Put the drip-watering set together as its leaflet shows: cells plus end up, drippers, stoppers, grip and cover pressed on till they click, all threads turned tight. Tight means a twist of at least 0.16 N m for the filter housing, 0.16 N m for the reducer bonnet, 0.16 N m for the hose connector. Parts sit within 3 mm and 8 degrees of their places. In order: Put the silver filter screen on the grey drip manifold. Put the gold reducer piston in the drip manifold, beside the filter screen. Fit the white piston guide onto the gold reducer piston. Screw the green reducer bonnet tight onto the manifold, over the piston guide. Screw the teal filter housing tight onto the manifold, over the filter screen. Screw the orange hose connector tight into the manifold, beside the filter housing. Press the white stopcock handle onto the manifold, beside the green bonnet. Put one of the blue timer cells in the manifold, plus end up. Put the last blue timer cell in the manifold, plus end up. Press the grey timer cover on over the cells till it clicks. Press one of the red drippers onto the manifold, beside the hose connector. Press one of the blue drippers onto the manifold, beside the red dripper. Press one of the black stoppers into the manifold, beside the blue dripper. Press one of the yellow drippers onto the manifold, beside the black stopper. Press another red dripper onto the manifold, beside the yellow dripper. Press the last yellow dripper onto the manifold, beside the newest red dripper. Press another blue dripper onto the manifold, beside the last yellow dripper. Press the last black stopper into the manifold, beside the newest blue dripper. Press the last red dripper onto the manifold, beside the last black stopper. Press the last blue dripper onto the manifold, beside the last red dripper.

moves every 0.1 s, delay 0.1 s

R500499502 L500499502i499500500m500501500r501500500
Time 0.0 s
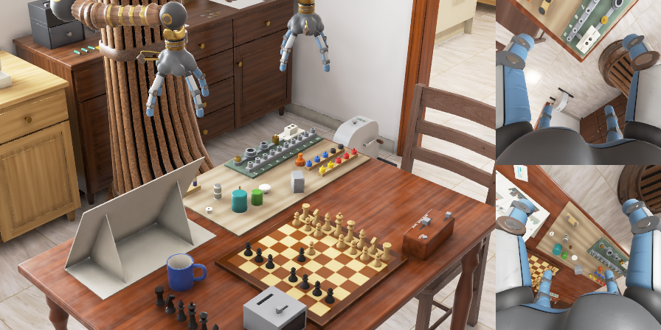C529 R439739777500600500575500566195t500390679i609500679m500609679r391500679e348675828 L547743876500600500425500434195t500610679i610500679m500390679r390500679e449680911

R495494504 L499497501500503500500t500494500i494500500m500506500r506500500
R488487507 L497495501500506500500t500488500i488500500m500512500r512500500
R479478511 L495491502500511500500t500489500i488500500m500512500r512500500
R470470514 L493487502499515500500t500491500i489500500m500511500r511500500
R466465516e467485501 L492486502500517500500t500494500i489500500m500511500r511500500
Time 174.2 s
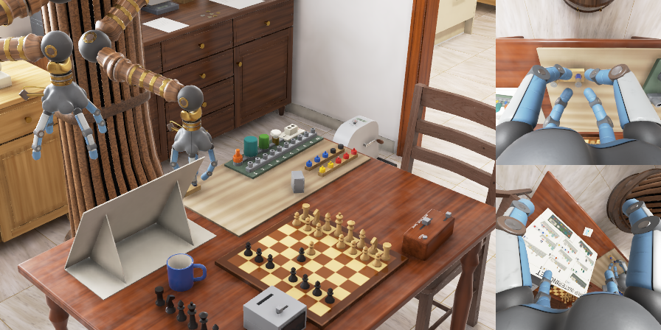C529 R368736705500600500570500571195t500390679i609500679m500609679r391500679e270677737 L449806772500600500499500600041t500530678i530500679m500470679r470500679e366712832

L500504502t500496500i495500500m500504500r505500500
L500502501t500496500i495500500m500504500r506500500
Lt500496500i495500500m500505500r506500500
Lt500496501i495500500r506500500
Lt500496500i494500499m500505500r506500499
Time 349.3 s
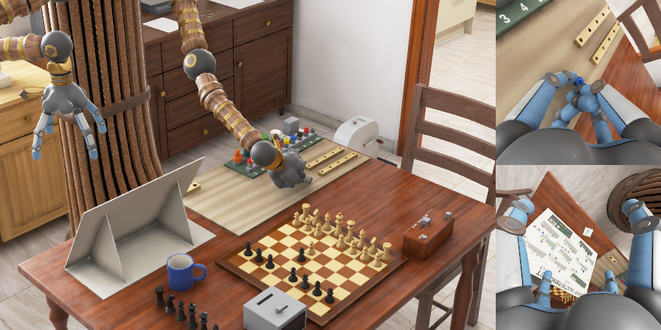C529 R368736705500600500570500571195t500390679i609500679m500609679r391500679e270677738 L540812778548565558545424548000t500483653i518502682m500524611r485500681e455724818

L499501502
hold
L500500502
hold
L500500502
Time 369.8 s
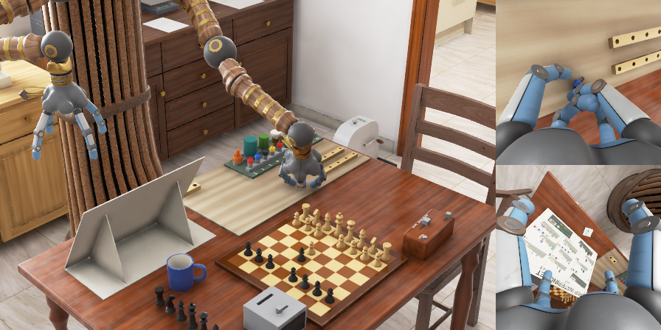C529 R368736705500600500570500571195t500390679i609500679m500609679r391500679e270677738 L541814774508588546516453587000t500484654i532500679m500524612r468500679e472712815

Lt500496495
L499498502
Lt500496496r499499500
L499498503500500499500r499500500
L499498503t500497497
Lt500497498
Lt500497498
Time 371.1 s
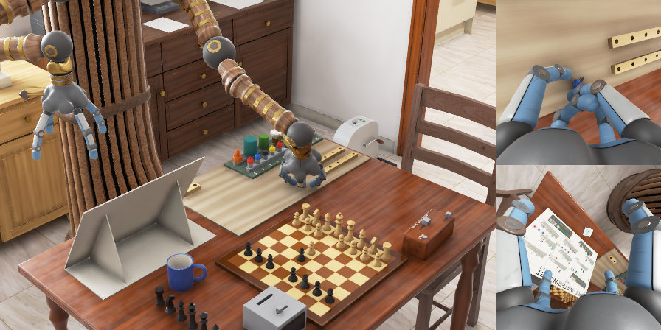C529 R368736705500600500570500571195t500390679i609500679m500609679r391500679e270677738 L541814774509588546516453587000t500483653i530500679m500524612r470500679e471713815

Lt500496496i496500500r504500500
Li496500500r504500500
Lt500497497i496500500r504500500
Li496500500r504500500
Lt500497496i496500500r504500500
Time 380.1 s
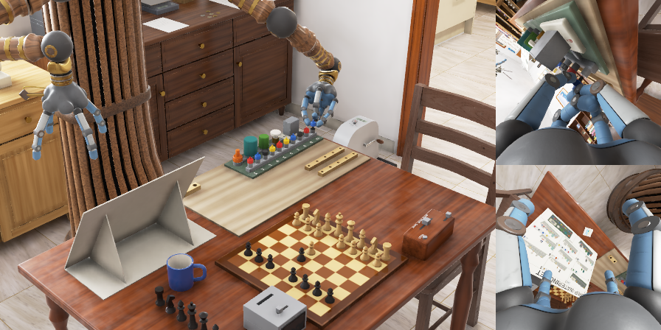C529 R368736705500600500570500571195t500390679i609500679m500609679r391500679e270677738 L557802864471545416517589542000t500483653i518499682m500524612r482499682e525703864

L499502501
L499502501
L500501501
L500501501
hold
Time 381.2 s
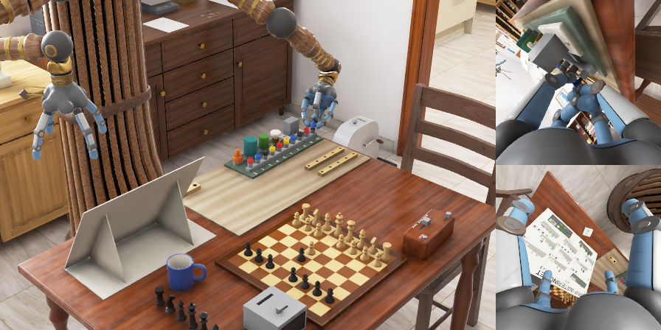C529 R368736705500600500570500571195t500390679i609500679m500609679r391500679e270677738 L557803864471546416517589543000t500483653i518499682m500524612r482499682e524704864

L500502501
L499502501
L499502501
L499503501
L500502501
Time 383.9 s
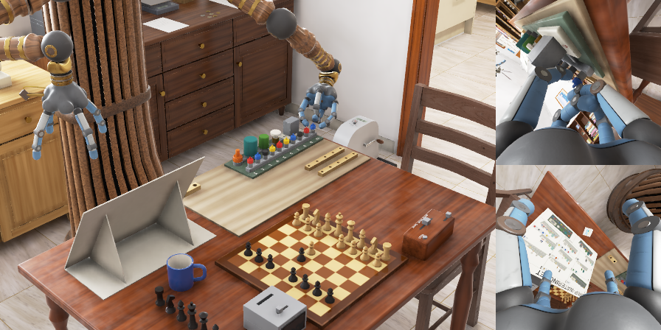C529 R368736705500600500570500571195t500390679i609500679m500609679r391500679e270677738 L558804866471546416517589543000t500483654i528500679m500524611r472500679e525705866

L503492512t500496496
L503493510
L502494508t500497497
L501493504502500500500
L500492501505499500500
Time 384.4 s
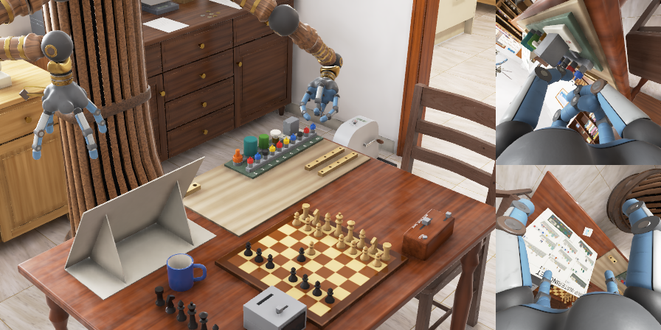C529 R368736705500600500570500571195t500390679i609500679m500609679r391500679e270677738 L560800871471546416517589543000t500483653i528500679m500524611r473500679e527703869

L499491499509498500500t500497496
L499491499512498500500
L499490499514498499500t500497496
L499490499514498499500t500497496e491484467
L498491498514497499500t500497495e490484468
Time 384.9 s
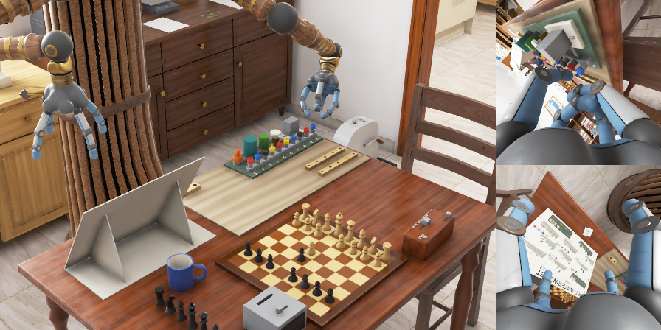C529 R368736705500600500570500571195t500390679i609500679m500609679r391500679e270677738 L560796871474561425515579559000t500483651i528500679m500524611r473500679e524697855

L498491497514497499500t500496495
L498492497514497499500
L499492496513497499500t500497497
L498493495513497499500
L498493494514497498500t500497498
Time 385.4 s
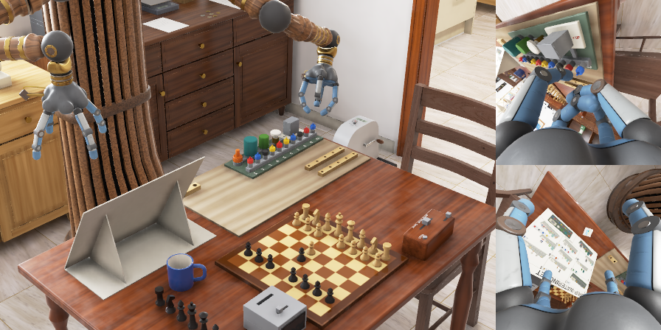C529 R368736705500600500570500571195t500390679i609500679m500609679r391500679e270677738 L559792870480579441512561578000t500482650i528500679m500524611r473500679e517690838

L497494494514496498500t500497498e477491469
L497495493513496498500t500497498e476491471
L497496493513496498500t500497499e474494472
L497497493513496498500t500497499
L497498493513496497500
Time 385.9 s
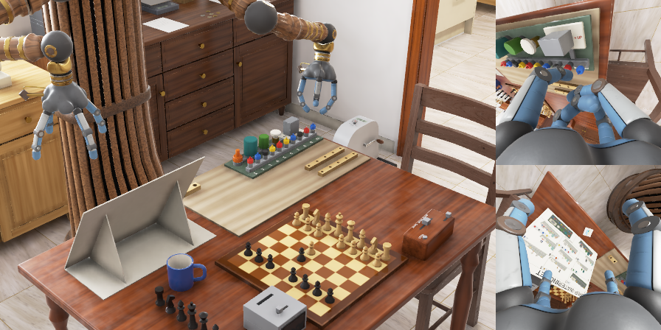C529 R368736705500600500570500571195t500390679i609500679m500609679r391500679e270677738 L558789866487591462508539592000t500483653i528500679m500525611r473500679e504685822

L497499492513496497500t500497496
L497500492514495497500t500497496
L497501493514495496500
L497502494513496496500t500497496e468502482
L498504494512496496500t500497496
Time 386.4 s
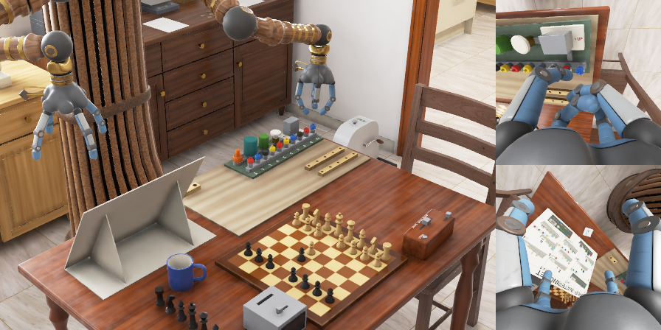C529 R368736705500600500570500571195t500390679i609500679m500609679r391500679e270677738 L557789863495599485501515599000t500483652i528500679m500524611r473500679e486686809

L499505496509497497500t500496495
L499505499506498498500
L500504501503499499500t500497497
hold
Lt500497498
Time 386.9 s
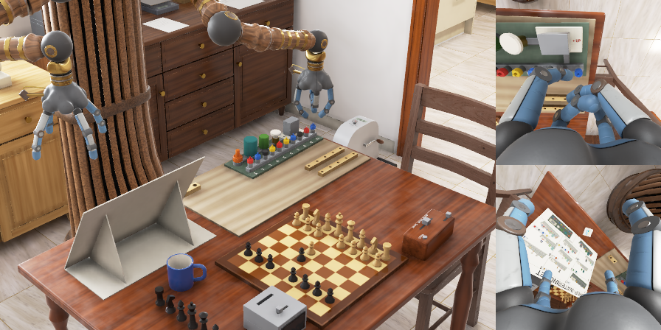C529 R368736705500600500570500571195t500390679i609500679m500609679r391500679e270677738 L556791861500600500496500600000t500482651i528500679m500524611r473500679e476688805

Lt500497498
Lt500497499
Lt500497498
Lt500508508i504500500r496500500
Lt500506504
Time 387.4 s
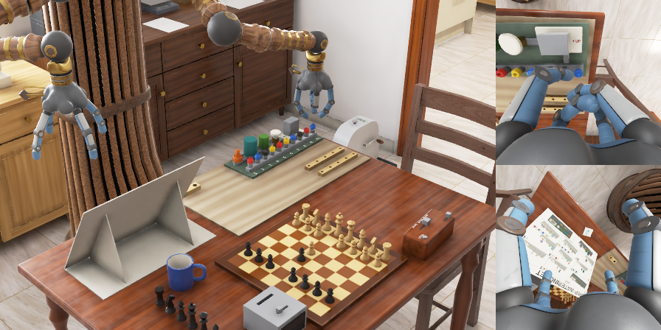C529 R368736705500600500570500571195t500390679i609500679m500609679r391500679e270677738 L556792861500600500496500600000t500484654i528500679m500524611r473500679e476688805

Lt500506504i504500500r496500500
Lt500506503i504500499r496500499
Lt500506503i504500499r496500499
Lt500506503i504500500r496500500
Lt500507503i505500500r494500500
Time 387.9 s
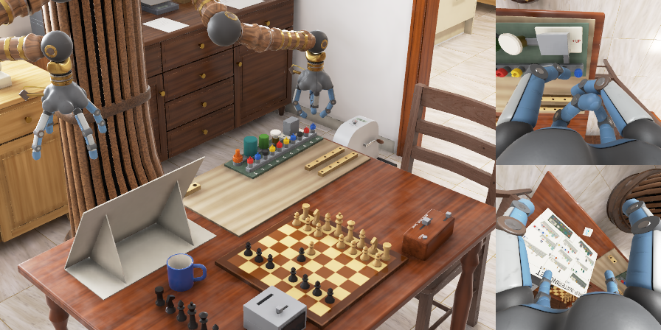C529 R368736705500600500570500571195t500390679i609500679m500609679r391500679e270677738 L556792861500600500496500600000t500495661i534500678m500525613r467500678e476688805

Lt500507502i506500500r494500500
Lt500507502i506500500r494500500
Lt500507502i505500501r495500501
Lt500507502
Lt500507502
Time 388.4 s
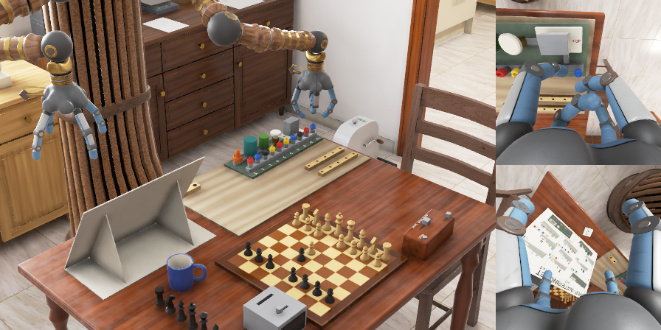C529 R368736705500600500570500571195t500390679i609500679m500609679r391500679e270677738 L556792861500600500496500600000t500505665i541500679m500525613r459500678e476688805

Lt500507501i501500500
Lt500507501
Lt500508503
Lt500510505
Lt500512506
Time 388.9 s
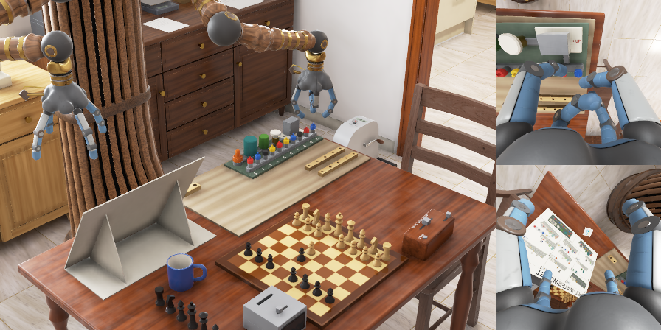C529 R368736705500600500570500571195t500390679i609500679m500609679r391500679e270677738 L556792861500600500496500600000t500516668i542500679m500525613r458500679e476688805

Lt500513506
Lt500514506
Lt500515506
Lt500512504
hold
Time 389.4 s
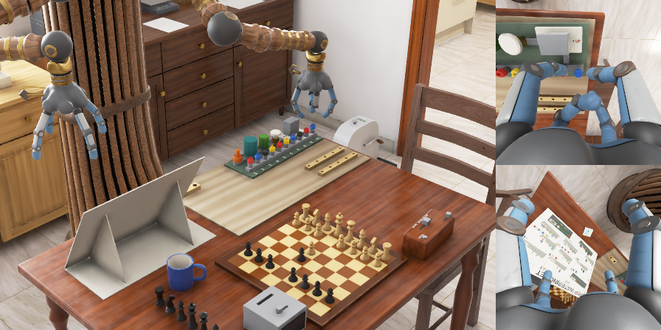C529 R368736705500600500570500571195t500390679i609500679m500609679r391500679e270677738 L556792861500600500496500600000t500538677i542500679m500525613r458500679e476688805

hold
hold
Lm500499506
Lm500497508
Lm500497508
Lm500497508
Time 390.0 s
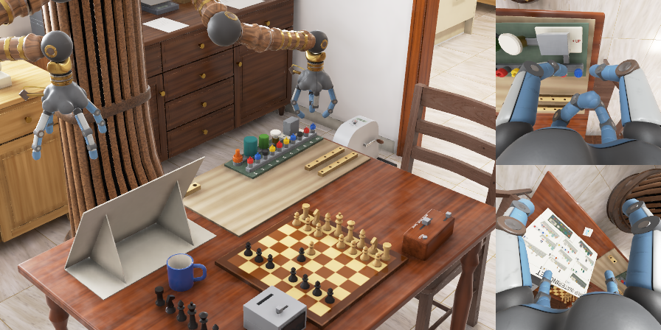C529 R368736705500600500570500571195t500390679i609500679m500609679r391500679e270677738 L556792861500600500496500600000t500542679i542500679m500524619r458500679e476688805

Lm500497508
Lm500496508
Lm500496508
Lm500496508
Lm500496508
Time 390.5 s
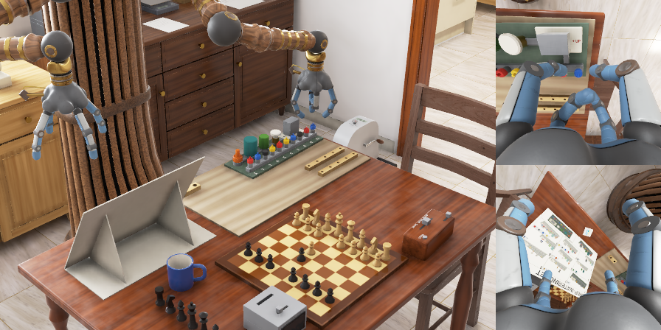C529 R368736705500600500570500571195t500390679i609500679m500609679r391500679e270677738 L556792861500600500496500600003t500542679i542500679m500519630r458500679e476688805

Lm500495508
Lm500495507
Lm500495507
Lm500495507
Lm500494507
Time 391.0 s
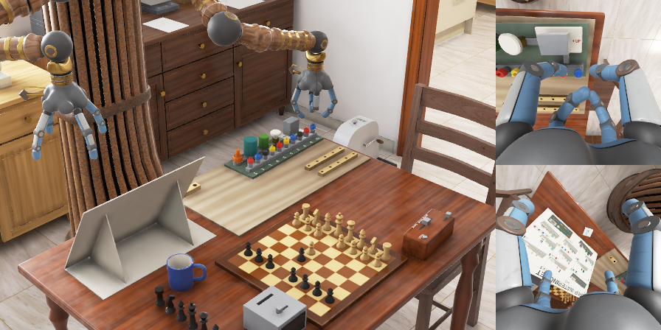C529 R368736705500600500570500571195t500390679i609500679m500609679r391500679e270677738 L556792861500600500496500600010t500542679i542500679m500512641r458500679e476688805

Lm500494507
Lm500494507
Lm500494507
Lm500494507
Lm500493506
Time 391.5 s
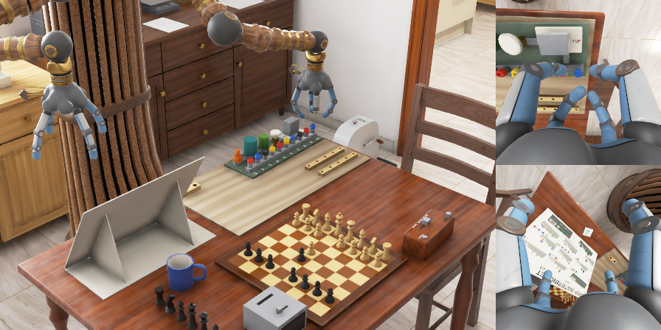C529 R368736705500600500570500571195t500390679i609500679m500609679r391500679e270677738 L556792861500600500496500600019t500542679i542500679m500504651r458500679e476688805

Lm500493506
Lm500493506
Lm500493506
Lm500493506
Lm500492506
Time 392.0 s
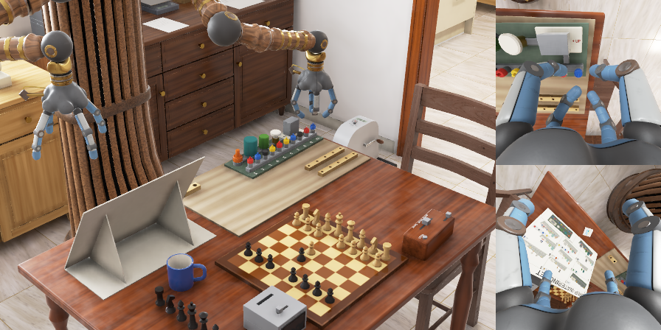C529 R368736705500600500570500571195t500390679i609500679m500609679r391500679e270677738 L556792861500600500496500600028t500542679i542500679m500494660r458500679e476688805

Lm500492505
Lm500492505
Lm500492505
Lm500492505
Lm500491505
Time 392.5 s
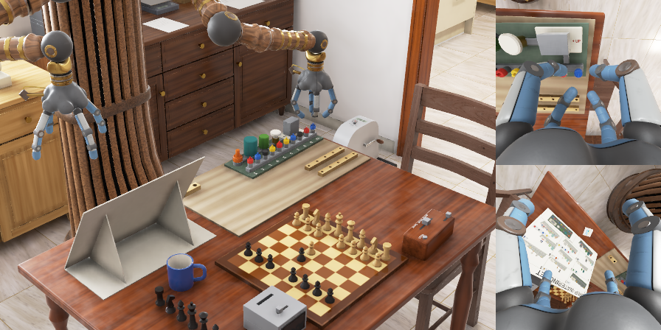C529 R368736705500600500570500571195t500390679i609500679m500609679r391500679e270677738 L556792861500600500496500600040t500542679i542500679m500483668r458500679e476688805

Lm500491504
Lm500491504
Lm500491504
Lm500491504
Lm500491503
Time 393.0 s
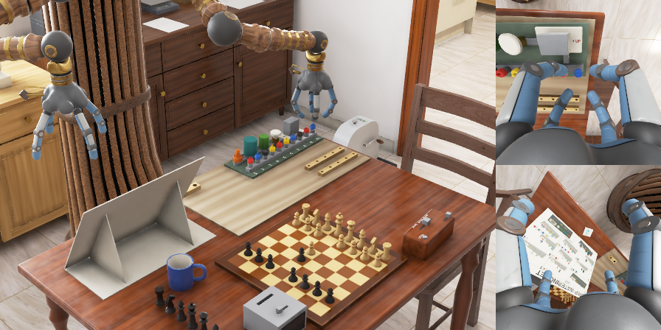C529 R368736705500600500570500571195t500390679i609500679m500609679r391500679e270677738 L556792861500600500496500600053t500542679i542500679m500470675r458500679e476688805

Lt500498500i497500500m500496503r503500500
L499503501t500492500i495500500m500499502r508500500
L499508501t500490500i495500500m500501502r505500500
L500513501t500496500i495500500m500503501r505500500
L500516501t500496500i495500500m500504500r505500500
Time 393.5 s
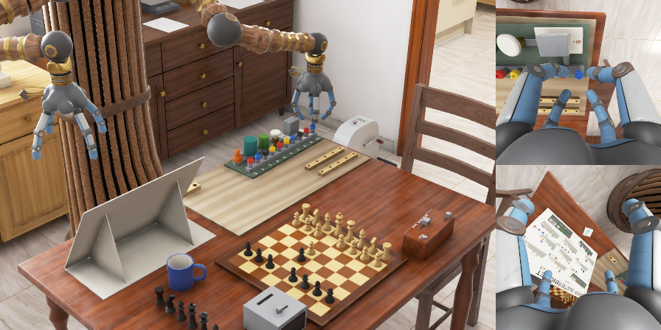C529 R368736705500600500570500571195t500390679i609500679m500609679r391500679e270677738 L556794861500600500496500600050t500534679i538500679m500464679r464500679e476689805

L500517502i495500500e501508504
L500517502t500495498i493500497m500507497r507500497e502507504
L500513501t500499500i498500500m500501500r501500500
L500510501t500496498i492500497m500507497r508500497
L500506501t500491496i486500494m500513494r514500494
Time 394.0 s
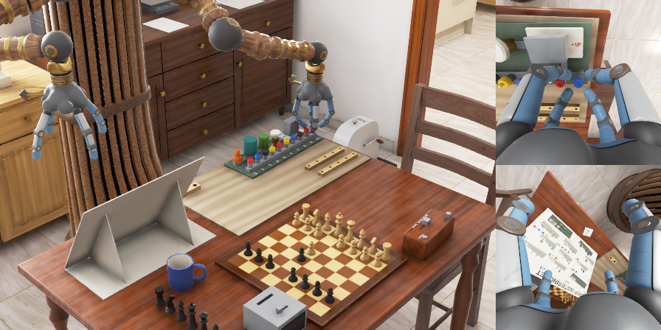C529 R368736705500600500570500571195t500390679i609500679m500609679r391500679e270677738 L556802861500600500496500600041t500531678i531500678m500470678r469500678e476694807

L499504502t500501501i501500501m500498501r498500501
hold
hold
hold
Lt500496500i496500500m500503500r504500500
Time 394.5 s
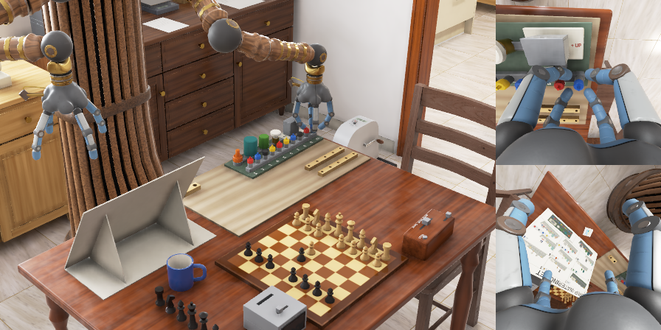C529 R368736705500600500570500571195t500390679i609500679m500609679r391500679e270677738 L556804861500600500496500600042t500531679i531500679m500469678r469500679e476695807

L501500501m500504500
Lt500495500i495500500r505500500
Lt500495500i495500500m500504500r505500500
Lt500496500i495500500m500504500r504500500
Lt500495500i495500500m500504500r505500500
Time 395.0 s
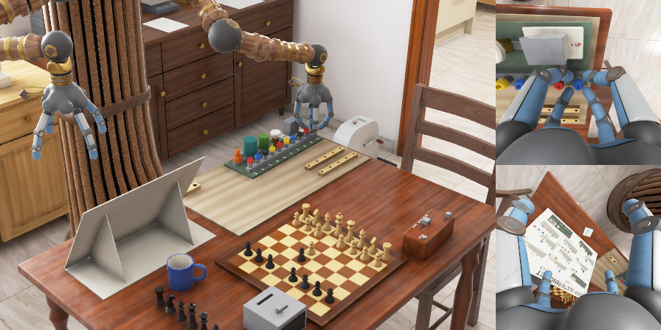C529 R368736705500600500570500571195t500390679i609500679m500609679r391500679e270677738 L556804861500600500496500600032t500525679i525500679m500473678r474500679e476695808

Lt500495500i495500500m500504500r505500500
Lt500495500i495500500m500504500r505500500
Lt500495500i495500500m500504500r505500500
Lt500495500i495500500m500504500r505500500
Lt500500499i499500500m500505500r505500500
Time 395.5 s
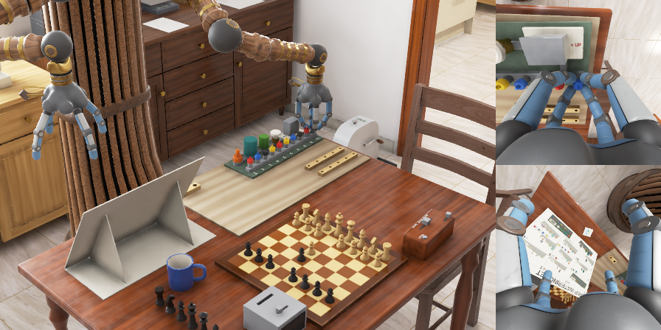C529 R368736705500600500570500571195t500390679i609500679m500609679r391500679e270677738 L556804861500600500496500600019t500518679i519500679m500479679r481500679e476695808

Lt500501499m500505500r501500499
L500500501t500495498i492500497m500505498r507500497
Lt500487494i482500490m500513491r516500490
Lt500483492i476500486m500519488r522500487
hold
